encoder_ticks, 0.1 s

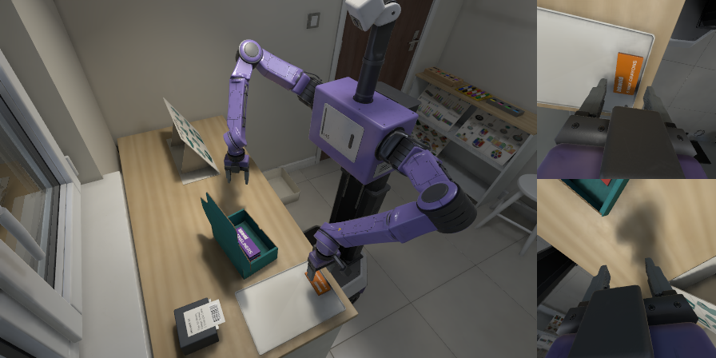R joints 129 37 28 116 -57 -55 15, 442 -218 902, 0 0 -100, 81 -59 0, 64. L joints 121 48 20 124 -84 -48 -17, 373 266 818, 0 0 -100, -100 10 0, 67. Torso joints 783. Base. Camera 812 597 1746, -39 -61 -69, -85 52 2
3521,2464,2365,3369,1403,1424,2221,64,3430,2589,2275,3455,1092,1506,1851,67,783,0,0,2048

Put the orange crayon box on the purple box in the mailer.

3521,2464,2364,3369,1402,1424,2222,64,3414,2583,2278,3446,1082,1514,1854,67,783,0,0,2048
